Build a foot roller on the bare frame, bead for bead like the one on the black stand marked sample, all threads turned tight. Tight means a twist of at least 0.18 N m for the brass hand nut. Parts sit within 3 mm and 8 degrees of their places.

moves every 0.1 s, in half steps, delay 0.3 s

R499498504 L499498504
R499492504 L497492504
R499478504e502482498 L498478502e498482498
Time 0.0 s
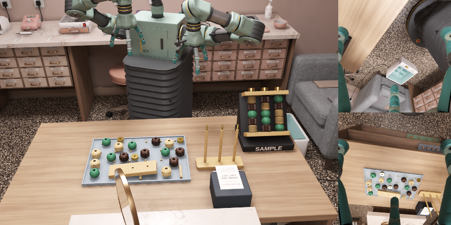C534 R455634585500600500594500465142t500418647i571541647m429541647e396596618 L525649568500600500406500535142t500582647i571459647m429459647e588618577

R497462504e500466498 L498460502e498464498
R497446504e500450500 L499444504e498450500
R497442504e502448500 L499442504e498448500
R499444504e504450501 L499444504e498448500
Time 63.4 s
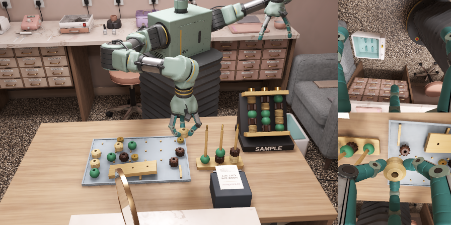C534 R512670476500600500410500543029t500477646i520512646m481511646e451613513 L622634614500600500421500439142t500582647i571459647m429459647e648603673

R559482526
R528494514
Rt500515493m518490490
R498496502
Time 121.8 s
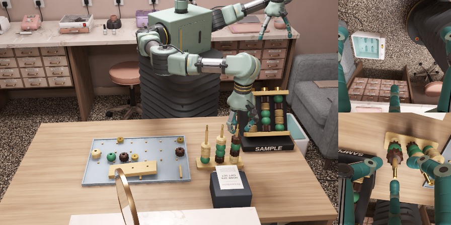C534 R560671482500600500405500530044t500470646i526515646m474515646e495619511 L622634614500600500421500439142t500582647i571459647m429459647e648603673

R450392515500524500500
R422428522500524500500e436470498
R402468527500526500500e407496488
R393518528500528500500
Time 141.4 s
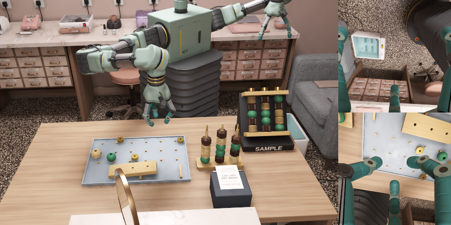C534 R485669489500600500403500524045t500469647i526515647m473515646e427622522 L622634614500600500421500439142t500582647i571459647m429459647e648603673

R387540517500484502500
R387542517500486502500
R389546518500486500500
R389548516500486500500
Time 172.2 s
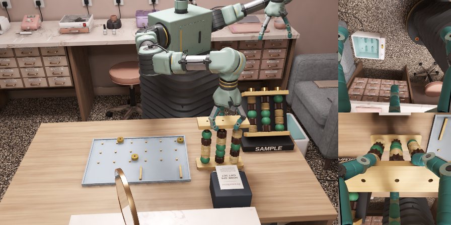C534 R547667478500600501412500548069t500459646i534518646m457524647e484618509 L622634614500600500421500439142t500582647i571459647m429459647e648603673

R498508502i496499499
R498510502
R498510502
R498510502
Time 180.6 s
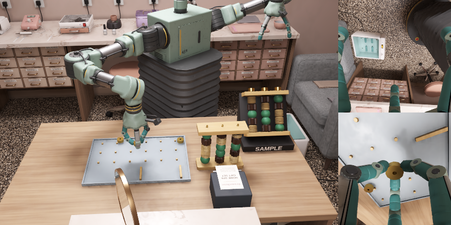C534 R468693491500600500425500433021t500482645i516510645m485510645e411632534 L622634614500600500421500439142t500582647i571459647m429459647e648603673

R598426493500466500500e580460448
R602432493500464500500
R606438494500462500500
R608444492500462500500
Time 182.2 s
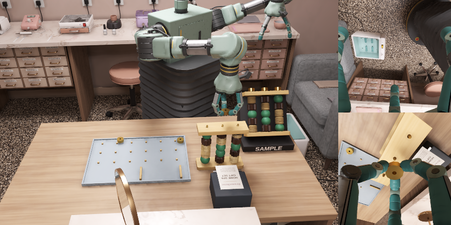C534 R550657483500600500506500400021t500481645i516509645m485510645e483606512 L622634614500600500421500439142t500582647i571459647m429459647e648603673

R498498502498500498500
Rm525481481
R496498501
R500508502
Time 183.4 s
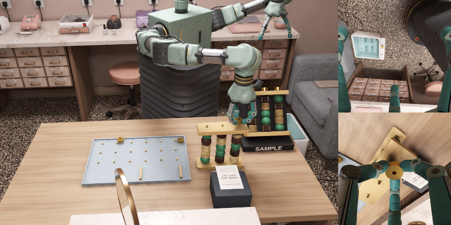C534 R559666482500600500512500401021t500481645i516509645m485509645e496611512 L622634614500600500421500439142t500582647i571459647m429459647e648603673

hold
hold
R496498501
hold
Rm524481481
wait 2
R498498502
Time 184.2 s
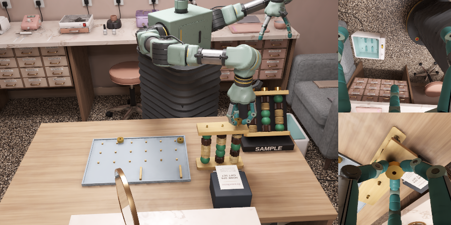C534 R559667482500600500512500401021t500481645i516509645m485509645e495612512 L622634614500600500421500439142t500582647i571459647m429459647e648603673

R498500502t500526485i473481479m525481481
R497502504
R497504504
R498504502
R498506502
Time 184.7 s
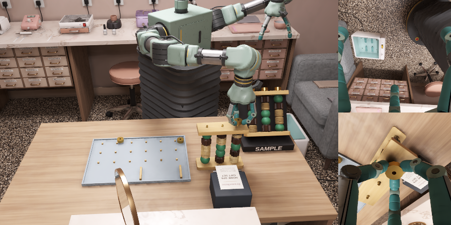C534 R559667482500600500512500401021t500481645i516509645m484509645e495612512 L622634614500600500421500439142t500582647i571459647m429459647e648603673

R498506502
R496504501
R496502501
hold
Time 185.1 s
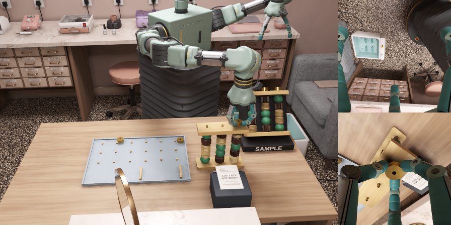C534 R560669482500600500512500401021t500481645i516509645m484509645e495613512 L622634614500600500421500439142t500582647i571459647m429459647e648603673

hold
R496502501500508500500
R496502501500518500500
R496502501500536500500
R496502501500554500500t500525485m524480482
R496502501500584500500
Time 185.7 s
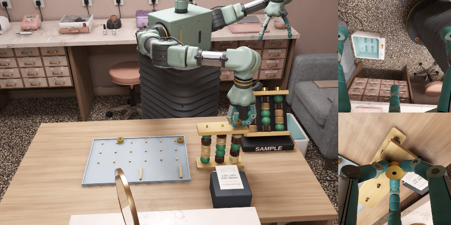C534 R560669482500600500511500401021t500481645i516509645m485509645e495613512 L622634614500600500421500439142t500582647i571459647m429459647e648603673

R496502501500608500500e502522498
R496502501500622500500
R496502501500626500500
R498502502500626500500
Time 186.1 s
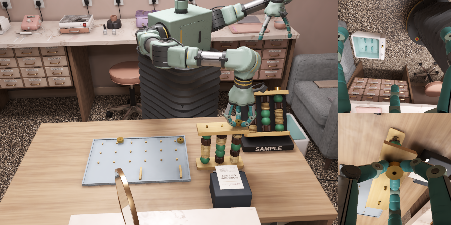C534 R560669482500600500477500403021t500481645i516509645m485509645e495614512 L622634614500600500421500439142t500582647i571459647m429459647e648603673

R498502502500626500500
R498502502500626500500
R498502502500626500500e506528499
R498502502500626500500
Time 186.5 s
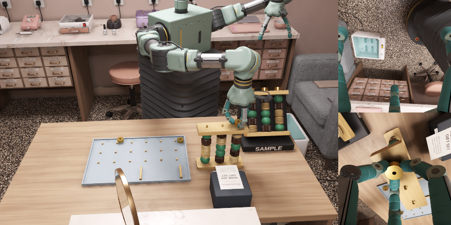C534 R559669482500600500414500449021t500481645i516509645m484509645e495617511 L622634614500600500421500439142t500582647i571459647m429459647e648603673

R496502501500626500500
R498502502500626500500
R496502501500626500500
R498502502500626500500
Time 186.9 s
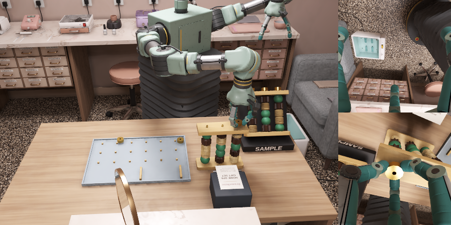C534 R559669482500600500404500528021t500481645i516509645m484509645e495621511 L622634614500600500421500439142t500582647i571459647m429459647e648603673

R498502502502626500500
R496502499502626500500
R496502499500626500500e510512501
R496502499500626500500e508506501
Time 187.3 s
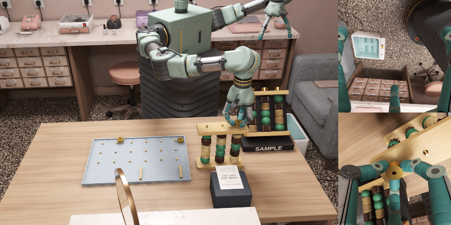C534 R560669482500600499454501589021t500481645i516509645m484509645e495623510 L622634614500600500421500439142t500582647i571459647m429459647e648603673

R496502501500626500500e506498501
R496502499502628500500
R496502499502628500500e506500503
R496502501500626500500
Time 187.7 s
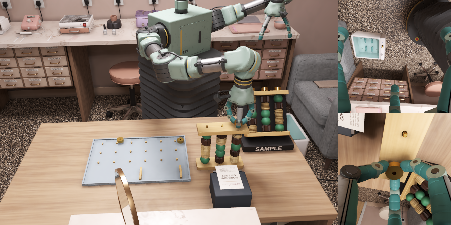C534 R560669482500600499534500594021t500481645i516509645m484509645e496625510 L622634614500600500421500439142t500582647i571459647m429459647e648604673

R496502501500626500500t500526484i473480479e502504502
R496502501500626498500
R494502499500626498500e504508501
R496502501502626500500
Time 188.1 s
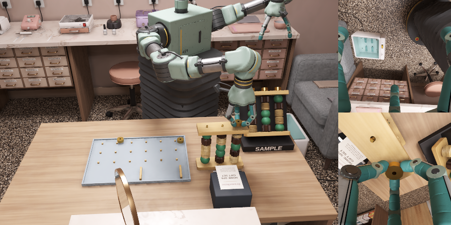C534 R560669482500600500592500539021t500481645i516509645m484509645e496625510 L622634614500600500421500439142t500582647i571459647m429459647e648603673

R496502501502618500500
R496502501500580500500
R496502501500538500500
hold
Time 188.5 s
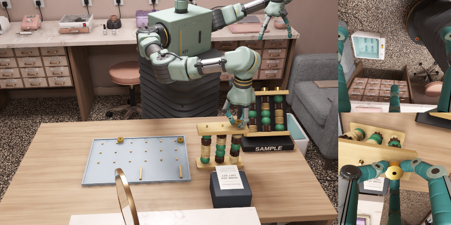C534 R560669482500600500591500459021t500482645i516509645m484509645e496626510 L622634614500600500421500439142t500582647i571459647m429459647e648603673

hold
hold
R496500501500492500500t500514493i485488491m513489492
R496496501500482500500t500501500i499500500m501500500
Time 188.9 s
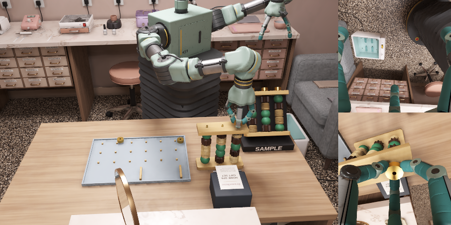C534 R560669482500600500571500430021t500482645i516509645m484509645e497627510 L622634614500600500421500439142t500582647i571459647m429459647e648603673

R496494501500464500500t500499500i501501500m499501500
R494492501500444500500t500498500i502501500m498501500
R496492501500416500500t500497499i503500499m498501499
R496492501500392500500t500494500i505501500m495503500
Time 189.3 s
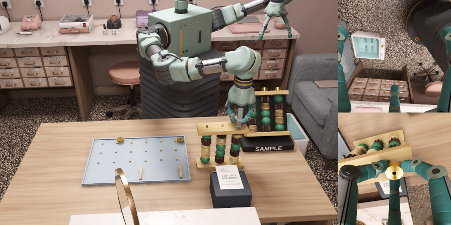C534 R560669482500600500576500435024t500480646i517511646m483510645e497627510 L622634614500600500421500439142t500582647i571459647m429459647e648603673

R498496502500376500500i505502501m495503501
R498498502500372500500t500496501m496503501
R498498502500372500500t500498501m497502501
R498496502500374500500t500498501
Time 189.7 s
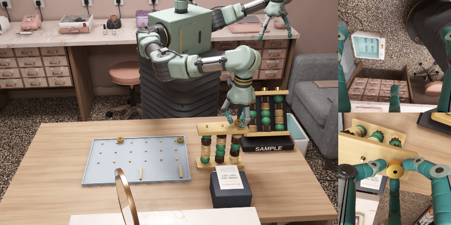C534 R559668482500600500599500487033t500475645i521512645m479512645e496624510 L622634614500600500421500439142t500582647i571459647m429459647e648603673

R498496502500374500500i501501500
R498498502500372500500
R498498502500372500500
R498498502500372500500
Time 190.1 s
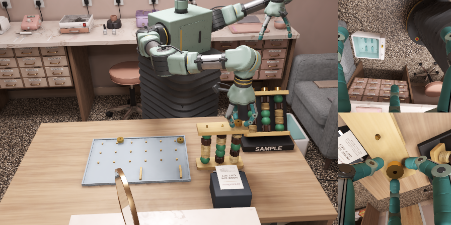C534 R559668482500600500576500566039t500472646i524513646m476514646e495620511 L622634614500600500421500439142t500582647i571459647m429459647e648603673

R498496502500374500500
R498496502500374500500
R498496502500372500500e506496503
R498498502500372500500
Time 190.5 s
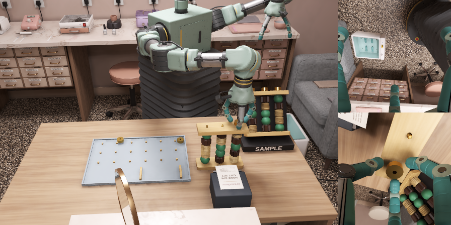C534 R559668482500600500501500600040t500472647i524514646m476514646e495616511 L622634614500600500421500439142t500582647i571459647m429459647e648603673

R498500502500372500500
R496498501500372500500
R496496501500372500500
R498496502500372500500
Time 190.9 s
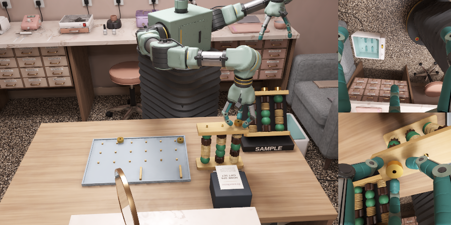C534 R559668482500600500427500568040t500472647i524514646m476514646e495614512 L622634614500600500421500439142t500582647i571459647m429459647e648603673

R498498502500374500500
R498498502500374500500
R498498502500372500500
R498496502500372498500
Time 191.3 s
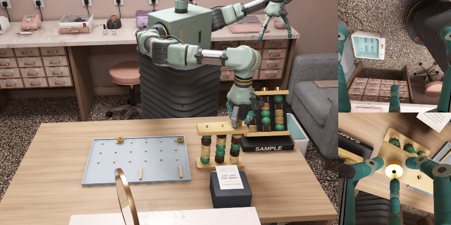C534 R559668482500600500400500490040t500472647i524514646m476514646e495612512 L622634614500600500421500439142t500582647i571459647m429459647e648603673

R496498501500372500500
R496498501500374500500
R498498502500374500500
R498496502500380500500
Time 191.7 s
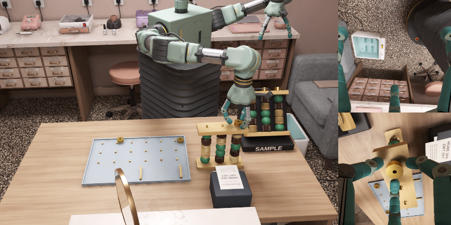C534 R560668482500600500440500420040t500472647i524514646m476514646e495609513 L622634614500600500421500439142t500582647i571459647m429459647e648603673

R498498502500418500500
R498498502500462500500
hold
R496498501
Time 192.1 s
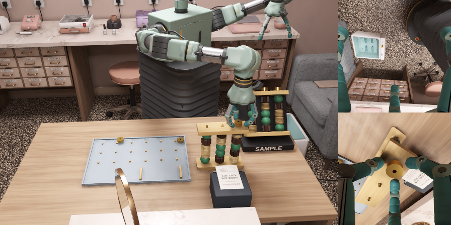C534 R559668482500600500516500401040t500472647i524514646m476514646e495608513 L622634614500600500421500439142t500582647i571459647m429459647e648603673

hold
hold
R498498502500502500500t500505500i496498500m504498500
R498498502500506500500
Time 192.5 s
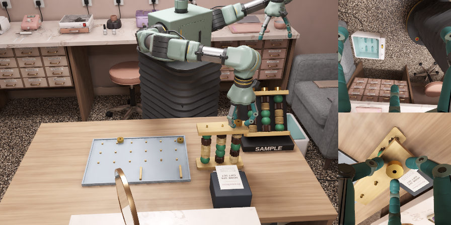C534 R559668482500600500525500403040t500472647i524514646m476514646e495607513 L622634614500600500421500439142t500582647i571459647m429459647e648603673

R498498502500510500500t500505500i496498500m504498500
R498498502500516500500t500505500i496498500m504498500
R498498502500532500500i496498500m504498500
R497498504500552500500t500503499i497498499m503498499
R498498502500584500500t500509496i489493495m510493495
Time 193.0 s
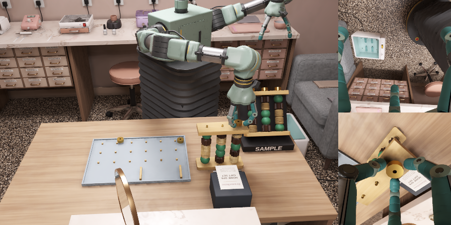C534 R559668482500600500521500402032t500477647i521512646m479512646e495607513 L622634614500600500421500439142t500582647i571459647m429459647e648603673

R496498501500608498500e503518496
R498498502500622498500i489494495m510493495
R496500501500626500500t500510496i488494494m511492494
R498500502500628500500t500511495i487493493m512491493
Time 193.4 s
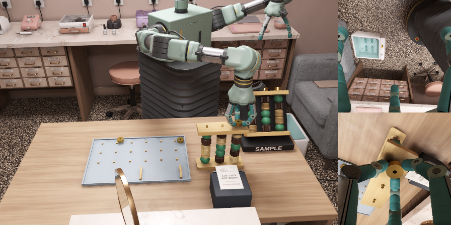C534 R559668482499600500489500401024t500480646i518510646m483511646e496608513 L622634614500600500421500439142t500582647i571459647m429459647e648603673

R498500502500628500500t500512494i485492492m514490492
R498500502500628500500t500513494
R498500502500628500500i485492492
R498500502500628500500t500513494i484491491m515489491
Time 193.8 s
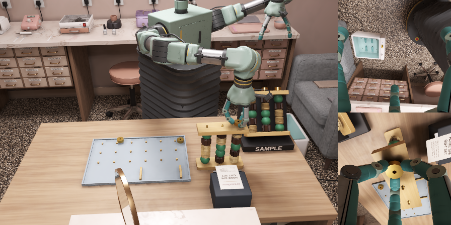C534 R559668482500600500420500440022t500481646i517510645m484510645e495610513 L622634614500600500421500439142t500582647i571459647m429459647e648603673

R496500501500628500500
R496500501500628500500
R496500501500628500500e504522497
R498500502500628500500
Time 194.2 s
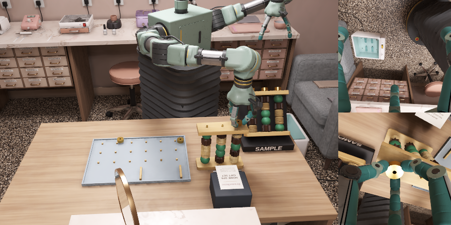C534 R560668482500600500402500520022t500481646i516510645m484510645e495612512 L622634614500600500421500439142t500582647i571459647m429459647e648603673

R498500502500628500500
R496500501500628500500
R496500501500628500500
R496500501500628500500
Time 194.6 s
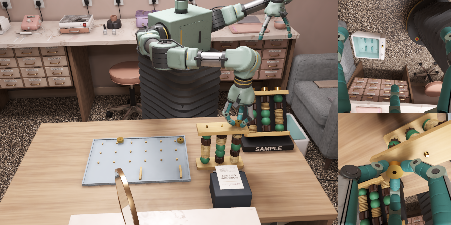C534 R560668482500600500449500586022t500481646i516510645m484510645e495615511 L622634614500600500421500439142t500582647i571459647m429459647e648603673

R496500501502628500500
R496500501502628498500
R496500501500628500500
R496500501500626500500
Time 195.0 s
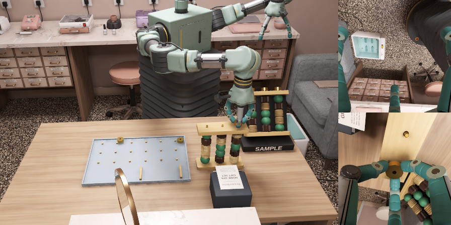C534 R560668482500600499531501595022t500481646i516510645m484510645e495618511 L622634614500600500421500439142t500582647i571459647m429459647e648603673

R496500501500626500500t500514493m516488490e512526500
R496500501500628500500
R496500501500628500500
R496500501500628498500i484489491m516487490
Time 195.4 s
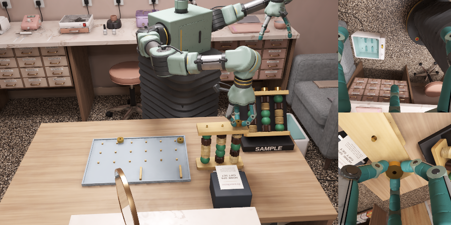C534 R560668482500600500591500541022t500481646i516510645m484510645e495621511 L622634614500600500421500439142t500582647i571459647m429459647e648603673

R496500501500620498500
R496500501500582500500t500514493m517487489
hold
hold
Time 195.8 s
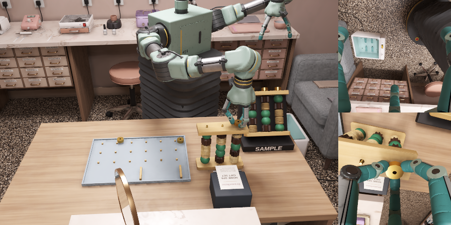C534 R560668482500600499591500460022t500481645i516510645m484510645e496625510 L622634614500600500421500439142t500582647i571459647m429459647e648604673

Rm516487490
hold
R496498501500496498500t500507497i491494496m509493496
R496498501500488498500t500499500i499500500m501500500
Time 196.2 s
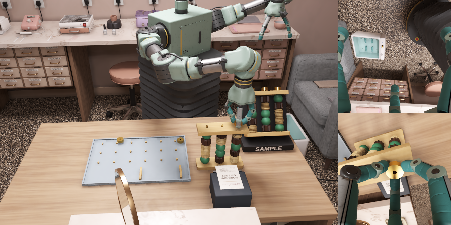C534 R560669482500600499571500430021t500481645i516510645m484510645e497626510 L622634614500600500421500439142t500582647i571459647m429459647e648604673

R496496501500472500500t500499500i501501500m499501500
R498494502500454500500t500498500i502501500m498501500
R498494502500428500500t500496500i503501500m497501500
R498494502500402500500t500494500i505501500m495502500
R496496501500382500500t500494500i505502500m495502500
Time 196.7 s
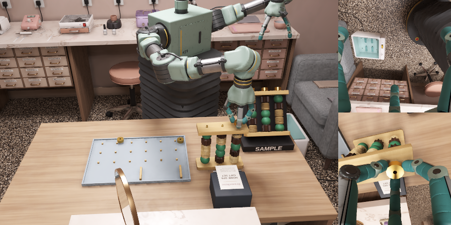C534 R559668482500600500578500438026t500480646i518512646m483511646e496626510 L622634614500600500421500439142t500582647i571459647m429459647e648604673

R498496502500374500500t500496501m496502501
R498498502500372500500
R498498502500372500500i501500501m498501501
R498498502500372500500
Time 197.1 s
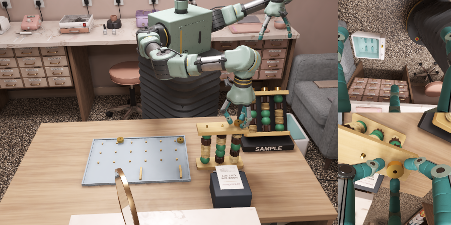C534 R559668482500600500600500499037t500473646i523514646m478513646e496623511 L622634614500600500421500439142t500582647i571459647m429459647e648604673

R498496502500372500500i501500500
R498496502500372500500e508492503
R498498502498372500500t500499500
R498498502500372498500
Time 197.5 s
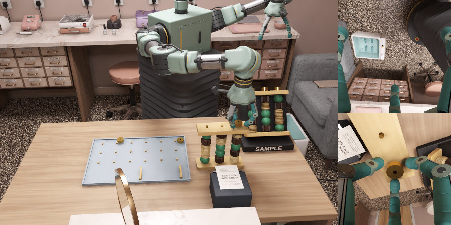C534 R559668482500600500568500574040t500472647i524514647m476514647e495619511 L622634614500600500421500439142t500582647i571459647m429459647e648604673

R498498502500372500500
R496496501500372500500
R498498502498372500500
R498496502500372500500
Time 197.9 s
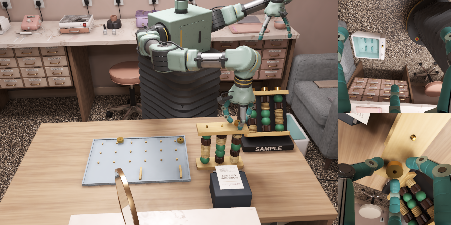C534 R559668482500600500490500599041t500471647i525514646m476514647e495617511 L622634614500600500421500439142t500582647i571459647m429459647e648603673

R498498502500372500500
R498498502500372500500
R497498504500372500500
R498498502500372500500
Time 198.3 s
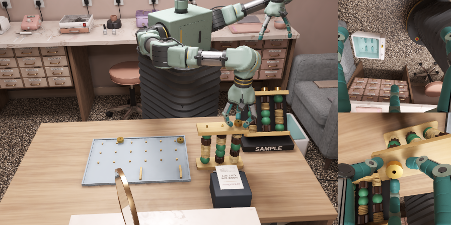C534 R559668482499600500419499559041t500471647i525514646m476514647e495613512 L622634614500600500421500439142t500582647i571459647m429459647e648603673

R498496502500372498500
R496496501500372498500
R496498501500372500500
R496498501500372500500
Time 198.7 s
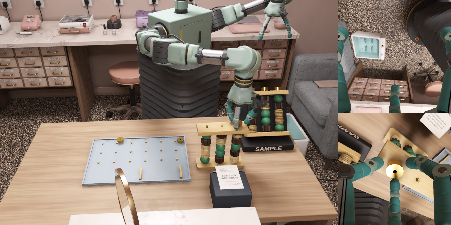C534 R560668482499600500402499478041t500471647i525514646m476514647e495611512 L622634614500600500421500439142t500582647i571459647m429459647e648603673

R498498502500372500500
R498496502500372500500
R498498502500372500500
R498498502500398500500
